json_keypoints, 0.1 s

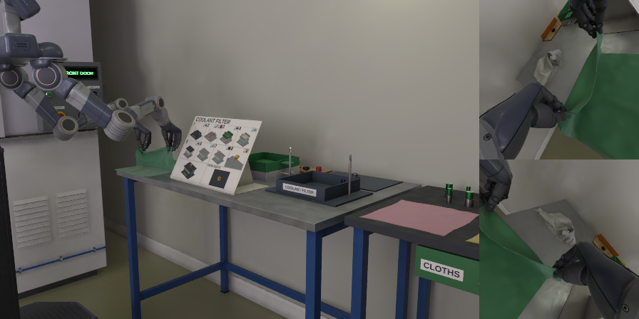R 617 -170 973, -4 -1 -100, 97 26 -4, 0, tips 15 45 125, 22 55 127, 6 53 127, -12 47 122, -28 49 109. L 614 56 952, -4 2 -100, -85 53 5, 0, tips 15 -41 125, 22 -52 126, 3 -49 126, -12 -47 122, -27 -49 109. Base. Camera -542 -1869 1270, 68 72 -17, 72 -69 -1
{"right": {"points": [622.2, -169.1, 1093.2, 607.8, -172.9, 973.7, 627.1, -167.7, 972.9], "thumb": [14.5, 45.2, 124.9], "index": [22.3, 55.1, 126.9], "middle": [6.2, 52.5, 126.7], "ring": [-12.5, 47.0, 122.0], "little": [-28.1, 48.9, 109.5]}, "left": {"points": [618.6, 53.2, 1072.2, 605.3, 61.2, 952.8, 622.3, 50.7, 951.9], "thumb": [15.3, -40.8, 125.3], "index": [22.1, -52.1, 126.2], "middle": [2.6, -48.8, 125.9], "ring": [-12.4, -47.1, 121.9], "little": [-27.3, -48.8, 109.3]}, "base": [0.0, 0.0, 0.000]}

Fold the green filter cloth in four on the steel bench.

{"right": {"points": [603.7, -168.3, 1088.3, 587.0, -172.9, 969.2, 606.3, -167.7, 967.9], "thumb": [22.1, 91.9, 95.8], "index": [18.8, 25.6, 112.4], "middle": [4.8, 36.9, 118.1], "ring": [-12.5, 46.9, 122.0], "little": [-28.0, 48.9, 109.5]}, "left": {"points": [605.9, 50.8, 1068.5, 590.5, 60.9, 949.5, 607.3, 50.1, 948.1], "thumb": [22.1, -87.4, 96.0], "index": [17.6, -23.8, 112.1], "middle": [5.7, -35.0, 117.3], "ring": [-12.4, -47.8, 121.9], "little": [-27.6, -49.0, 109.2]}, "base": [0.1, 0.0, 0.000]}
